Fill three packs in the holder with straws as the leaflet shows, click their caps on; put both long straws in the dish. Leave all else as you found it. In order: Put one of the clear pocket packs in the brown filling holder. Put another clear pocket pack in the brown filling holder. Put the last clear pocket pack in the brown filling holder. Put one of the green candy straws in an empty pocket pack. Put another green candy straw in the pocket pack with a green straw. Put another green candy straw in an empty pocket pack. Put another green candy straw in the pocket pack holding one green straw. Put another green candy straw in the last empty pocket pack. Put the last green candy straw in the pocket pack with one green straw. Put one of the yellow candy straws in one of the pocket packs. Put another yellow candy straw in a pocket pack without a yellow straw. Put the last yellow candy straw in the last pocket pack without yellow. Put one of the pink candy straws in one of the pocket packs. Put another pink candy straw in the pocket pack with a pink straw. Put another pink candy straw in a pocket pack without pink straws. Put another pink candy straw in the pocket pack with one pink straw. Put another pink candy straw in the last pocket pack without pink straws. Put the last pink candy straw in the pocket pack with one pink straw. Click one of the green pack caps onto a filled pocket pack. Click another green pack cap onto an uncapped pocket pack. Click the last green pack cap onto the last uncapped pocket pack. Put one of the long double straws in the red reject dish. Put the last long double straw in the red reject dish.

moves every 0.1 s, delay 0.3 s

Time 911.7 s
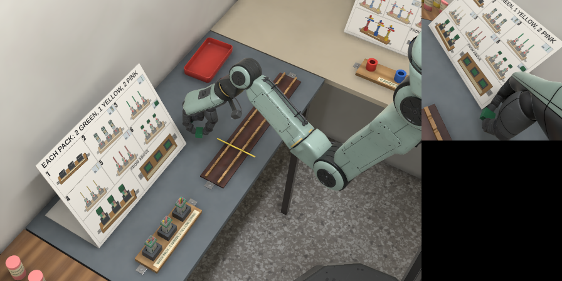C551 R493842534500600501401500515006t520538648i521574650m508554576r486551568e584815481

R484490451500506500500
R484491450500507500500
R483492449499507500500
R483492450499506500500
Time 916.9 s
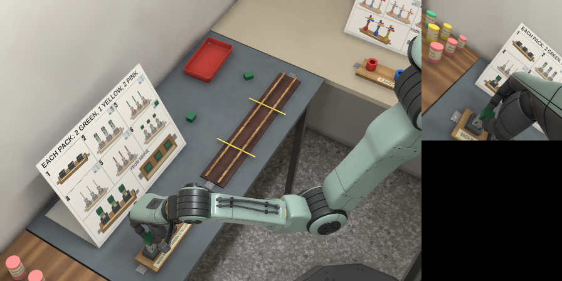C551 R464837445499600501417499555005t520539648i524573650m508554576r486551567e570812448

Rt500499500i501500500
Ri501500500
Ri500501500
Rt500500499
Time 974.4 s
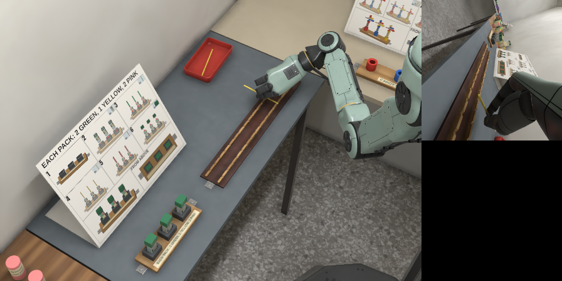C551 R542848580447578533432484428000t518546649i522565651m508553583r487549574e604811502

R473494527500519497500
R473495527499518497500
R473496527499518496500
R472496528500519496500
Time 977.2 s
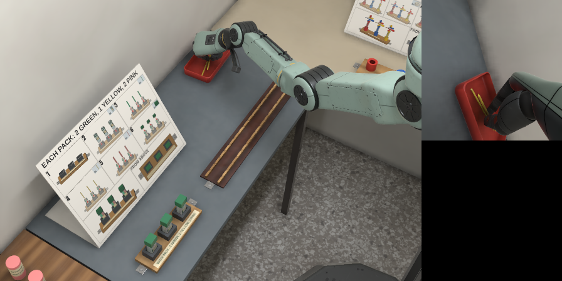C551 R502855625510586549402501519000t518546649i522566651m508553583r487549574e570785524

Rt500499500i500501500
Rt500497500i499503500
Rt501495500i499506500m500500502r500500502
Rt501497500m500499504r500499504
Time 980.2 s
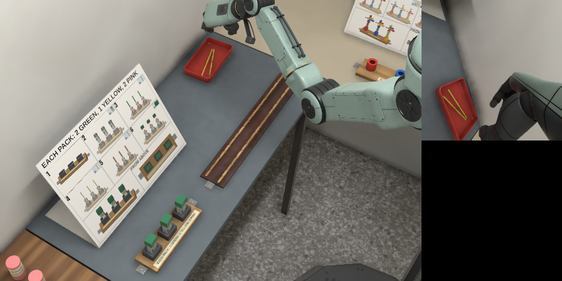C551 R510820620510586549402501518027t520524649i520588650m508552589r487548580e576793519

hold
hold
hold
hold
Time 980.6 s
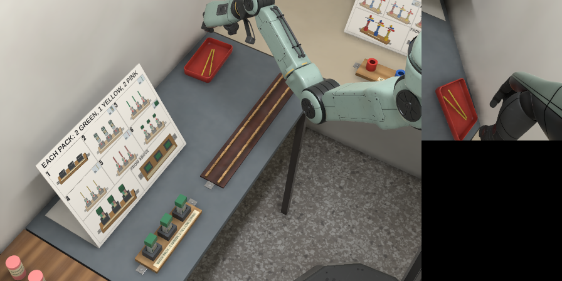C551 R510820620510586549402501518027t520524649i520588650m508552589r487548580e576793519

done
